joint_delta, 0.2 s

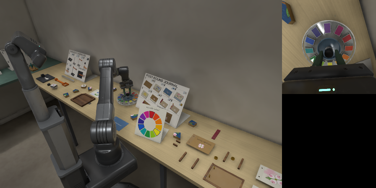R joints -53 68 45 0 68 -23, 526 520 63, 0 0 -100, 97 -23 0, 38. Torso joints 460. Base. Camera -181 -726 928, 48 70 -53, 80 -60 -7

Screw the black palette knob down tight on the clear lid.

R500501499500501210500 B500500500
